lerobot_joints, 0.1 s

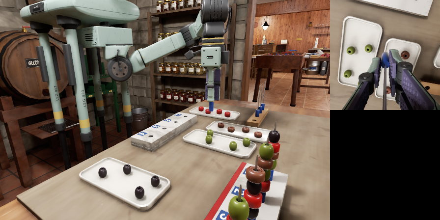R joints -48 111 79 103 68 95 111, 696 -58 141, 1 0 -100, -21 98 0, 12. Torso joints 608. Base. Camera 942 -661 291, -55 78 -29, 82 57 -3
{"j1.pos": -48.0, "j2.pos": 110.8, "j3.pos": 79.4, "j4.pos": 102.6, "j5.pos": 67.7, "j6.pos": 95.1, "j7.pos": 110.6, "grip.pos": 10, "t1.pos": 608.4, "forward.pos": 0.0, "left.pos": 0.0, "turn_left.pos": 0.0}

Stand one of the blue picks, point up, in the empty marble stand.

{"j1.pos": -44.7, "j2.pos": 111.7, "j3.pos": 79.0, "j4.pos": 107.0, "j5.pos": 66.1, "j6.pos": 93.6, "j7.pos": 103.0, "grip.pos": 8, "t1.pos": 608.4, "forward.pos": 0.0, "left.pos": 0.0, "turn_left.pos": 0.0}
